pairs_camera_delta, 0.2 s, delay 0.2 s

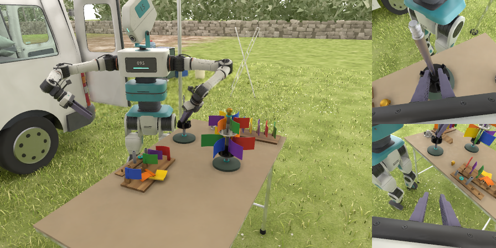R -551 -49 1519, 70 59 41, 23 36 -90, 31. L -12 -30 1686, -39 60 70, 73 -26 63, 23. Base. Camera 1527, -1 -93 -38

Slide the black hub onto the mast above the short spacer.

R: position x=+0 y=-1 z=+0 | L: position x=+0 y=+19 z=+8 rotation rx=-0.1 ry=+0.0 rz=-0.2 grip=-23 | base forward=+0 left=+0 turn_left=+0.0
